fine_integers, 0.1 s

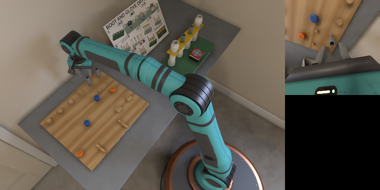R 836 291 119, 0 0 -100, 60 80 0, 39. Base. Camera 156 432 989, 40 -30 -87, -60 -80 0
83608,29149,11930,9952,29778,-14,3934,0,0,0

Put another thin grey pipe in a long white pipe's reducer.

83617,29147,11767,9951,29778,-11,3934,-3,-16,0
